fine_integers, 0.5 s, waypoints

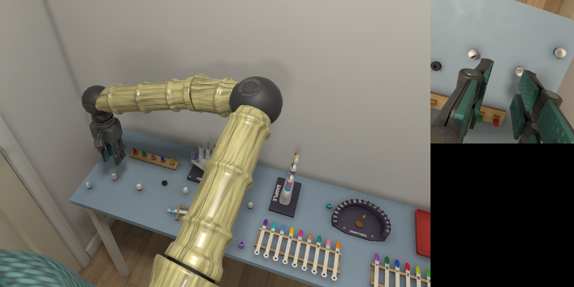R 672 54 955, -4 0 -100, 26 96 -1, 32. Base. Camera -42 -338 1824, 67 5 -74, 8 -100 0
67166,5403,95468,-4116,-30767,10,3220,0,0,0

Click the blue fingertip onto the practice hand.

64118,16121,87603,5394,-30894,-9,3222,-1,1,0
